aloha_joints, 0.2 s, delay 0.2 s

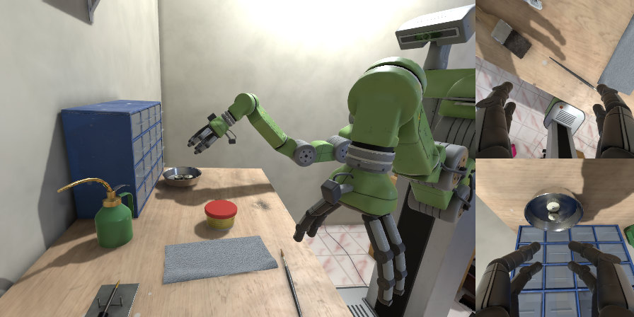R joints -2 37 35 63 149 102 59, 790 -166 152, 76 3 -64, -4 100 0, 43, tips 18 -29 147, 18 29 147, -18 29 147, -18 -29 146. L joints 28 26 93 5 75 -164 164, 524 434 127, 8 4 -100, 46 -89 0, 126, tips 18 74 147, 18 -74 147, -18 -74 147, -18 74 147. Torso joints 575. Camera 739 729 376, -12 -95 -29, -99 11 5
[0.491, 0.445, 1.624, 0.083, 1.307, -2.869, 2.868, 1.00, 0.018, 0.074, 0.147, 0.018, -0.074, 0.147, -0.018, -0.074, 0.147, -0.018, 0.074, 0.147, -0.042, 0.646, 0.607, 1.093, 2.593, 1.775, 1.025, 0.34, 0.018, -0.029, 0.147, 0.018, 0.029, 0.147, -0.018, 0.029, 0.147, -0.018, -0.029, 0.146, 0.575]

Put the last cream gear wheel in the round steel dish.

done
